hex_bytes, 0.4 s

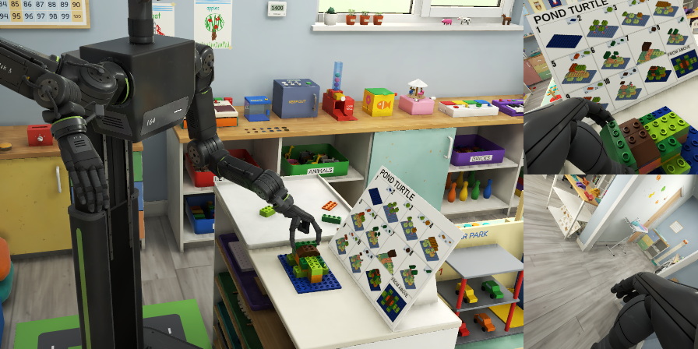R -302 489 992, 0 100 0, 63 1 -78, 81, tips 13 -10 103, 18 89 104, 3 90 105, -11 90 102, -24 88 86. L 169 839 1448, 12 91 -40, -96 1 -27, 59, tips 13 -2 105, 20 -74 105, 6 -74 105, -8 -36 47, -18 -35 43. Base. Camera 910, 2 40 92, 100 -5 0

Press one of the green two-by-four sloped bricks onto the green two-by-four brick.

8008008008008008000008008008008008008008008008008008008008008008008008008008008008002F580E8397FE8027C07FF8037B6802800800800800800800800800800
